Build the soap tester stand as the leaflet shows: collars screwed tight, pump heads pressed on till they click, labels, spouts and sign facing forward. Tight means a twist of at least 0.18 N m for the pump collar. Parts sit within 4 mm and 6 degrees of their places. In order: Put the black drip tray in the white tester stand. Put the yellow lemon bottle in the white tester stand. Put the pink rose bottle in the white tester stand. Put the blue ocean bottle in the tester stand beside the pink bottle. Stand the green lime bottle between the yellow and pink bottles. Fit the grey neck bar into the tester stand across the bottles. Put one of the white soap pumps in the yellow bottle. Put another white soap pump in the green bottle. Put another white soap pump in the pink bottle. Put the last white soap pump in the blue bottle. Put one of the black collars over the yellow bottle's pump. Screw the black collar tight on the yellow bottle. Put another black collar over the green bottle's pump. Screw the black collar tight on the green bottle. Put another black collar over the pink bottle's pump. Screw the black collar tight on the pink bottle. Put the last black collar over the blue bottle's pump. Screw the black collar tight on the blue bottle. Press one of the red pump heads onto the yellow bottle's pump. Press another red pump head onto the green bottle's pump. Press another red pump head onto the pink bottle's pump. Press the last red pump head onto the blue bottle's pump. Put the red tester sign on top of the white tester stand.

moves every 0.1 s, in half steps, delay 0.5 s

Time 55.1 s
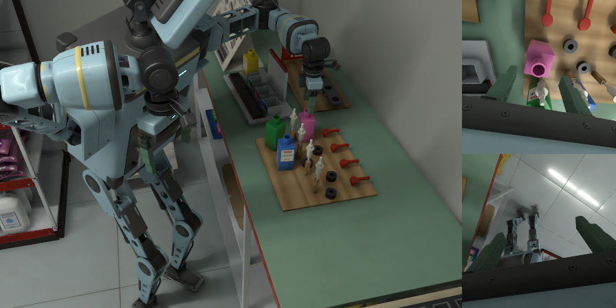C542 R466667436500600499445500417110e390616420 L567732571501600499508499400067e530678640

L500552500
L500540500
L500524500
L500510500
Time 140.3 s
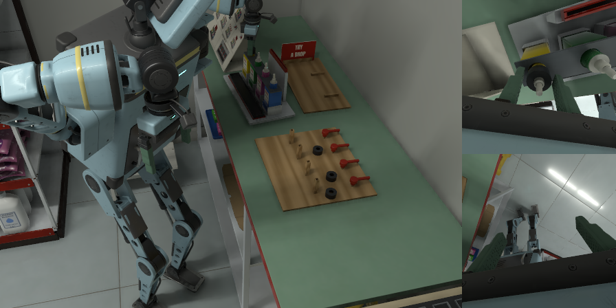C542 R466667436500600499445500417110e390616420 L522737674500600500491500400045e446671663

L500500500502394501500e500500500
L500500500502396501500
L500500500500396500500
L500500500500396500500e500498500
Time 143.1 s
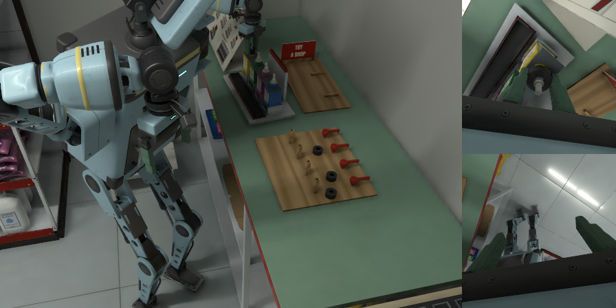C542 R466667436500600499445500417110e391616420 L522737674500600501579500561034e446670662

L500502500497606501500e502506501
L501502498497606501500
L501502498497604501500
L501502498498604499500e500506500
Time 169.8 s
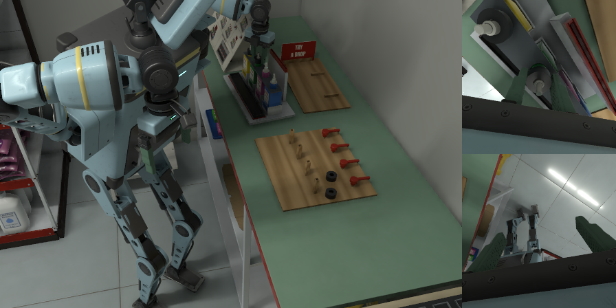C542 R466667436500600499445500417110e390616420 L528736654500600501578500437035e452667664

L499502497498566499500
L499502497498522499500
hold
hold
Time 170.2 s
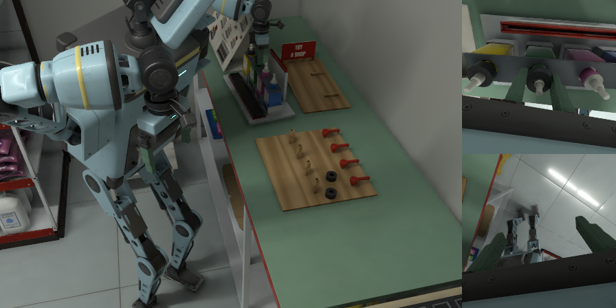C542 R466667436500600499445500417110e390616420 L529736654500600501503501400035e453667664

L500502500499544502500e499508502
L500502500499586502500
L498502499497600501500e500502500
L499502497497602501500
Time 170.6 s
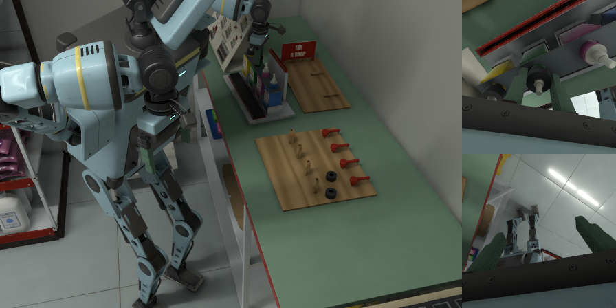C542 R466667436500600499445500417110e390616420 L528736654501600501463501407035e453667664

L498502499499602502500e500504500
L498502499499602502500
L498502499499602502500e500502500
L498502499499602502500
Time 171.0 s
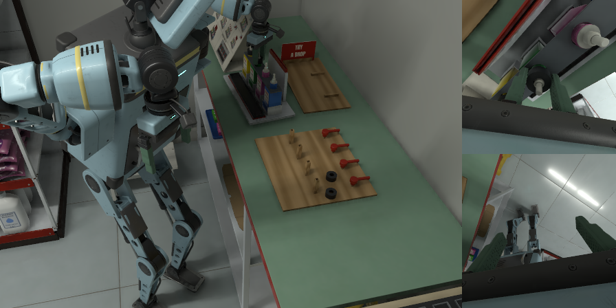C542 R466667436500600499445500417110e390616420 L528736654500600501428501430035e453668664

L497502501499602502500e500502500
L497502501499602502500
L499502502499602502500e500502500
L499502502499602502500
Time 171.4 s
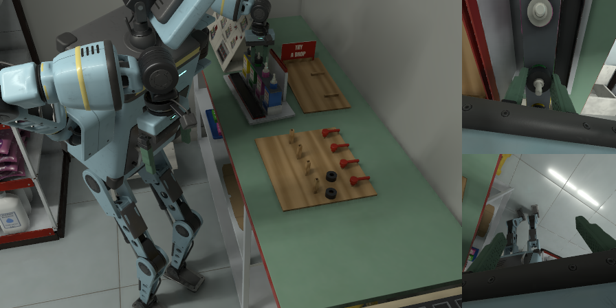C542 R466667436500600499445500417110e390616420 L528736654500600501400500500035e452668664

L499502502499604502500e502502501
L499502502499596502500
L499502502499558502500
L500502500499520502500
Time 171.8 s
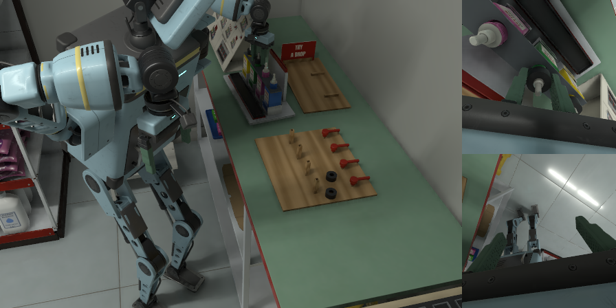C542 R466667436500600499445500417110e390616420 L528737654500600501429500570035e452668664

hold
hold
L500502500500500500510
hold
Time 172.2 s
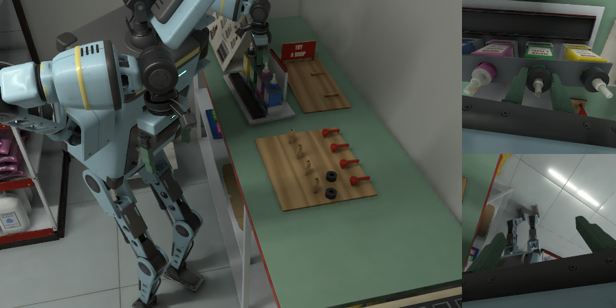C542 R466667436500600499445500417110e390616420 L528737654500600501493499600035e452668664

L500500500
hold
L500498500500492500500
L502496501500454500500e500504500
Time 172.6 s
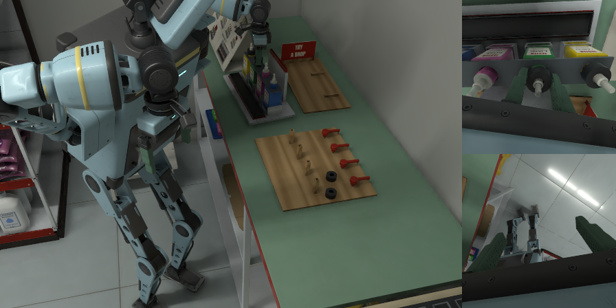C542 R466667436500600499445500417110e390616420 L528737654500600501497499600037e452668664

L503496499500412500500
L503496499500394500500e502500501
L500498500502392501500
L500500500502392501500e500500500
L500500500500392500500
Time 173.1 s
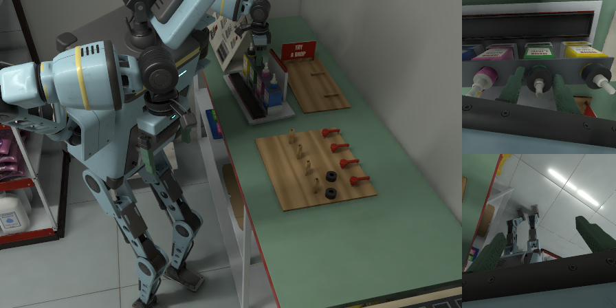C542 R466667436500600499445500417110e390616420 L528737654500600501494499600045e452668664

L500500500501392498500e496502500
L500500500503392499500
L500500500502392501500e502500501
L500500500500390500500
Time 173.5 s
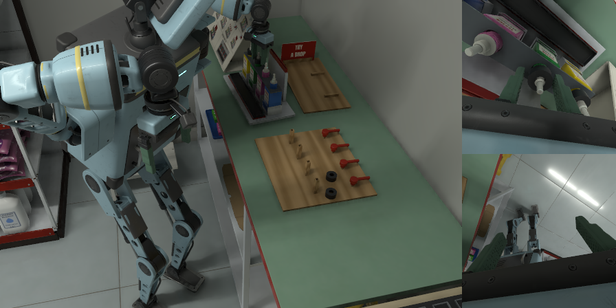C542 R466667436500600499445500417110e390616420 L528736654500600500429500570045e452668664

L500500500500392500500e500500500
L500500500500392500500
L500500500500392500500e500500500
L500500500502390501500
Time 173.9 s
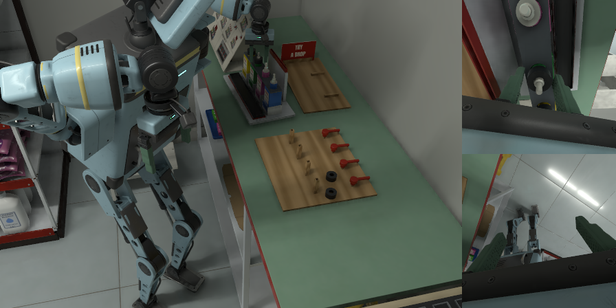C542 R466667436500600499445500417110e390616420 L528736654501600501400501496045e452667664

L500500500502390501500e500500500
L500500500500392500500
L500500500500392500500e500500500
L500500500502392501500
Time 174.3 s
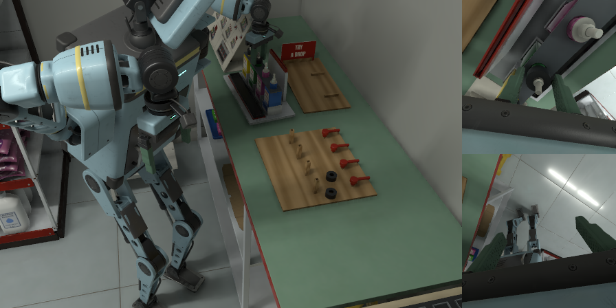C542 R466667436500600499445500417110e390616420 L528736654500600500436500424045e452667664

L500500500503392499500e500498500
L500500500501390498500
L500500500500390500500e500500500
L500500500500392500500
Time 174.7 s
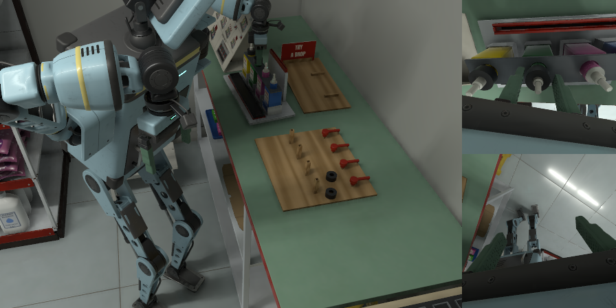C542 R466667436500600499445500417110e390616420 L528736654500600500513500401045e452667664

L500500500500392500500e500498500
L500500500500392500500
L500500500502392501500e500498500
L500500500502390501500
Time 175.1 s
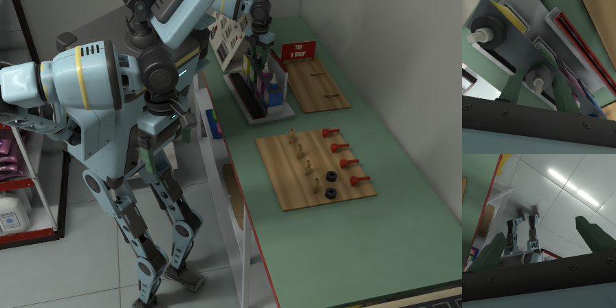C542 R466667436500600499445500417110e390616420 L528736654500600501582500443045e452666664

L500500500500390500500e500498500
L500500500500400500500
L500500500502438501500
L500500500502478501500
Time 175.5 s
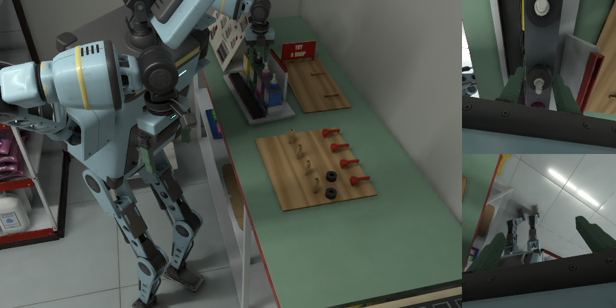C542 R466667436500600499445500417110e390616420 L528736654500600500598500521045e453665664

hold
hold
L500500500500500500460
L500500500500500500460e496508500
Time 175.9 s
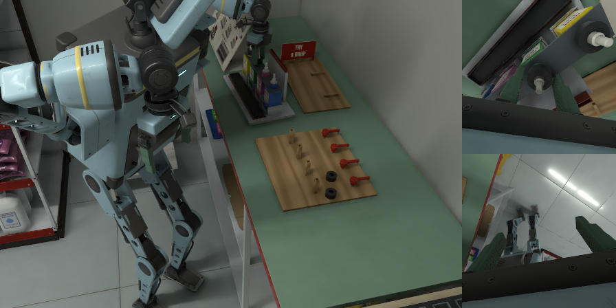C542 R466667436500600499445500417110e390616420 L528736654500600499553501585045e453664664

L500500500500500500460
L500500500500500500490
L500500500500508500490
L501500498498546499490
L501502498498588499500e500504500
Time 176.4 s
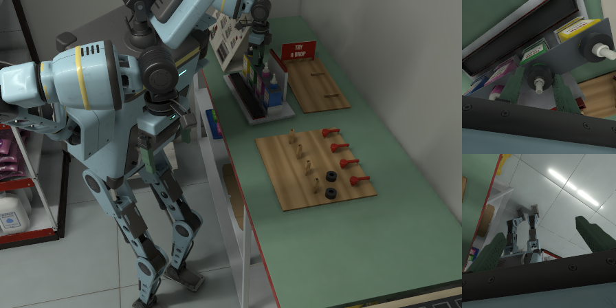C542 R466667436500600499445500417110e390616420 L528736654499600500544500590044e453664664

L501502498498606499500
L499502497498608499500e497508501
L499502497498608499500
L499502497498608499500e498506499
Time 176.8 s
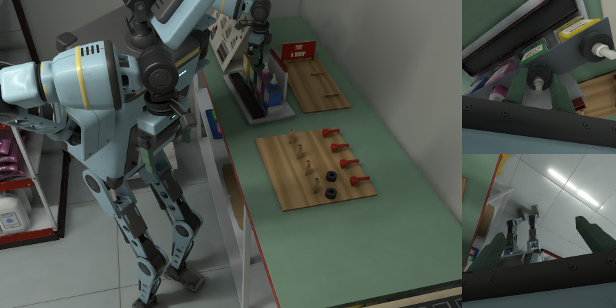C542 R466667436500600499445500417110e390616420 L528736654500600500546500589035e453665664

L499502497497608501500
L500502500497610501500e497508501
L500502500497610501500
L500502500498608499500e497506501
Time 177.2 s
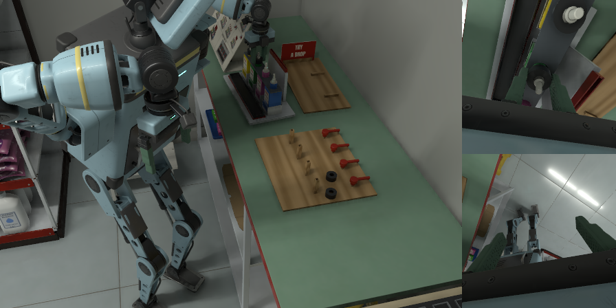C542 R466667436500600499445500417110e390616420 L528736654500600501593500535035e453665664

L498502499498608499500
L498502499498608499500e498506499
L500502500497610501500
L500502500497610501500e500506500
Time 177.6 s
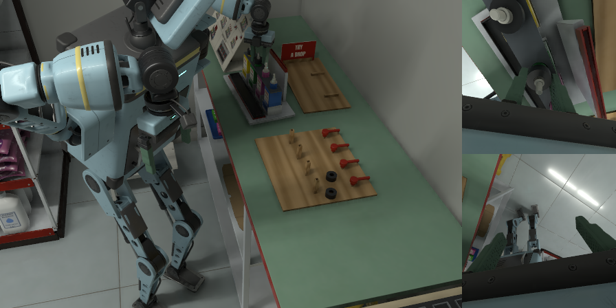C542 R466667436500600499445500417110e390616420 L528736654500600501589500455035e452666664

L500502500497610501500
L501502498497608501500e497506501
L501502498497608501500
L500502500497608501500e500506500
